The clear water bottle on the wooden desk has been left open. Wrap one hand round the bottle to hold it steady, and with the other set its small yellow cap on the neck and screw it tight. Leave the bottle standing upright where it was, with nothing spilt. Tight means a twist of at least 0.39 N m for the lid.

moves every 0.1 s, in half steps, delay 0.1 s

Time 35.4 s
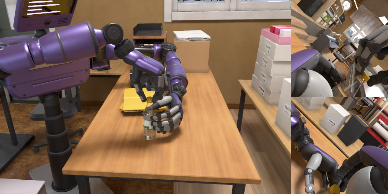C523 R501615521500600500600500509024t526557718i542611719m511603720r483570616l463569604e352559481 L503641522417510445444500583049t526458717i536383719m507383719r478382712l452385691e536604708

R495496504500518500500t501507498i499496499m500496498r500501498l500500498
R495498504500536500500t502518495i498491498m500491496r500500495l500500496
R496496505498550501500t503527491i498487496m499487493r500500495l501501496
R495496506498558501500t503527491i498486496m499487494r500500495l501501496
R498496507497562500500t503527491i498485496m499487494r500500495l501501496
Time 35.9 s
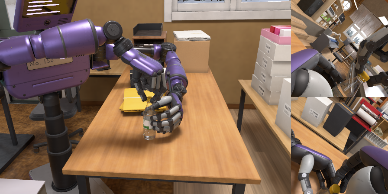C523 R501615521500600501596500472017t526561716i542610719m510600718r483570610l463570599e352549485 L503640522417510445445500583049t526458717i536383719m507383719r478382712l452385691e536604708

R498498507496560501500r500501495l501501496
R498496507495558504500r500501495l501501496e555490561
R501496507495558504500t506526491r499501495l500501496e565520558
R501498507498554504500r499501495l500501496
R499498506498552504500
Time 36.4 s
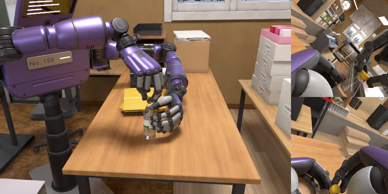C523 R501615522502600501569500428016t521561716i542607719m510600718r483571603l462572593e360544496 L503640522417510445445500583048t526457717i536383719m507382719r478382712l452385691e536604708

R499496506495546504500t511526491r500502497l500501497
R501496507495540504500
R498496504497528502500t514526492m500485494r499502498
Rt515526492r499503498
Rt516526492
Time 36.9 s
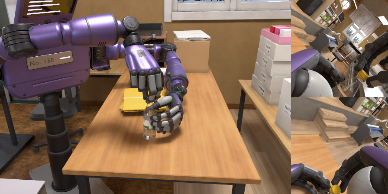C523 R501615522501600500541500409017t518561716i542606719m511602719r482573599l462573589e370543510 L503641522417510446445500584048t527457717i536383719m507382719r478382712l452385691e536604708

Rt517527492m499484493
hold
Rt518527491
R500498503500500500500t512518495i498492497m499489495
R497498502500496500500t502504499i499498499m500497499l500501500 L497498500
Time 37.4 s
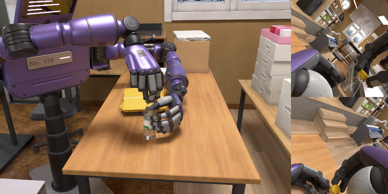C523 R501615522500600499542499409017t519561716i543607719m511602719r482575598l461573589e371542510 L503641522417510446445500584048t527457717i536383719m507382719r478382712l452385691e536603708

R497500502501490502500t500499500i500501500m500501500l500500501 L497500502
R497498502500488500500t500498500i500502500m500502500l500499500 L497500502
R497492502502490499500t501497500i500504500m500503500l501499500 Lt502481496i500512497m500506498r500502500
R495474504502494499500t502495500i500505500m500507500r500499502l501499501 Lt500496499i500503499m500501499r500501500
R490450500499498496500t505486501i499513501m500515499r500497507l502497505 Lt500501500i500499500m500499500r500499500l500499500
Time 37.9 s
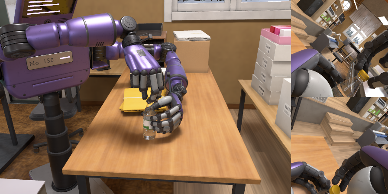C523 R501614522500600500551500414025t518557716i543611719m511606720r482575598l461573589e368542507 L503641522417510445445500583049t527458717i536383719m507382719r478382713l452385691e536604708

R472428496496500485500t506483501i499516500m500519499r500498506l502497509 Lt499501500i500498500m500498500r500497500l500497500
R452422494496500475500i499510500m500513500r500498511l501499506 Lt499502500i500497500m500497500r500496500l500496500
R439432494495500471500t503494500i500503500l501500503 Lt499503500i500494500m500493500r500494500l500493500
R435446492495502471500i500499500r500499508l501500503 L501498502t499512500i500484500m500485500r500486500l500480500
R438454492495500471500r500500504e426500434 L514496512t500522500i500479500m500480500r500482500l501478500
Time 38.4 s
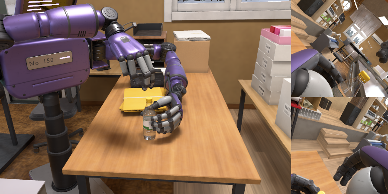C523 R492596520522597494549484415060t525540717i542626719m511625719r483571611l462570598e354532497 L502641522417510445444500583063t526464718i536376720m507375720r478375713l452378691e536604708

R440456491496500472500r500500503l500500503 L529492521i500485500r500484500l501484499
R447462493498500478500l500500503 L540486529t500506500l500490500
R459470496499500486500r500499501l501500503 L551476536t500497500l500494500
R474480500499500493500 L567470547
R486488501500502497500l501499502 L574458549l500499500
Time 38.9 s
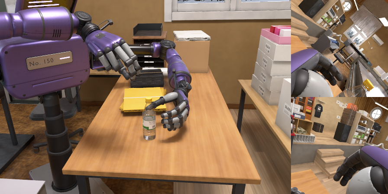C523 R480585517547588489543467416060t526539717i542625719m511625719r483570615l462569603e333528484 L513637529418510444444499583097t526480718i536357720m507357720r478357713l452354691e535601713

R493494501 L571444549
R497498502500500503500 L562436543
L550442535
L538454526
L526468518
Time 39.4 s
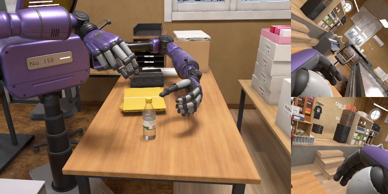C523 R479584517547588489543466416060t526539717i542625719m511625719r483570616l463568604e331528483 L531624540418510444444499583096t526479718i536357720m507357720r478356713l452353691e533593722

L514480512
L503488508
L500496503
L498498501
hold
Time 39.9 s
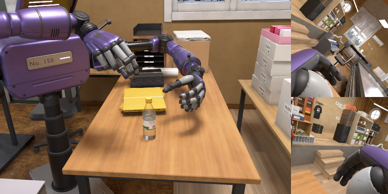C523 R479584517547588489543467416060t526539717i542625719m511625719r483570616l463568604e331528483 L534620542417510445444500583096t526479718i536357720m507357720r478356713l452353691e533591724

hold
hold
hold
hold
hold
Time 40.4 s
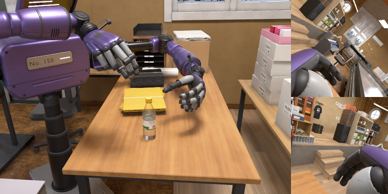C523 R479584517547588489543467416060t526539717i542625719m511625719r483570616l463568604e331528483 L534620542417510445444500583096t526479718i536357720m507357720r478356713l452353691e533592724

hold
hold
hold
hold
hold
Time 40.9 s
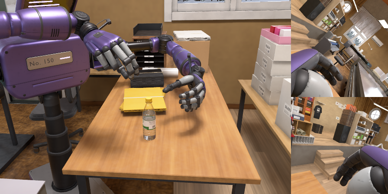C523 R479584517547588489543467416060t526539717i542625719m511625719r483570616l463568604e331528483 L534620542417510445444500583096t526479718i536357720m507357720r478356713l452353691e533592724

done
